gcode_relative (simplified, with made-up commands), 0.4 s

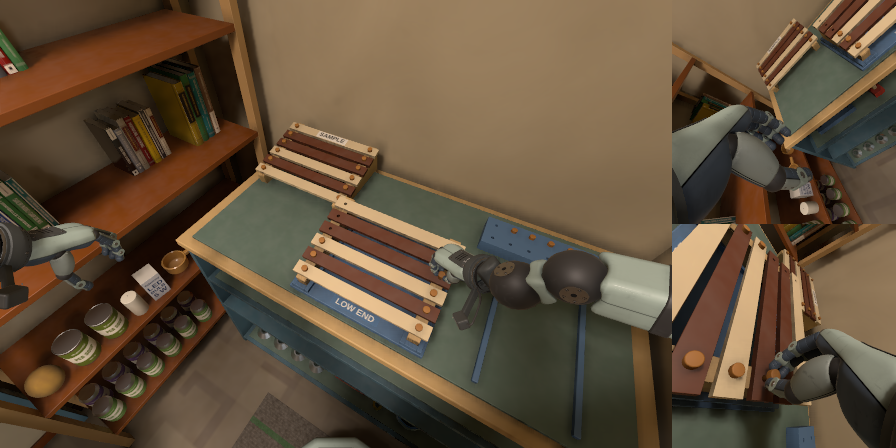R 470 -225 123, 23 -12 -97, 85 51 14, 7, tips 12 29 104, 20 48 105, 5 48 105, -8 36 47. L 396 379 258, 1 -1 -100, -94 34 -1, 45, tips 13 -11 104, 18 -68 105, 3 -68 106, -11 -68 102. Base. Head 0 49. Camera 130 0 672, 66 0 -75, 0 -100 0

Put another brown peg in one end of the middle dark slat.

T1 G91 G1 X0.7 Y-0.5 Z-3.9 A0.0 B0.0 C0.0 S0.0
T2 G91 G1 X0.0 Y0.3 Z-0.1 A0.0 B0.0 C0.0 S44.8
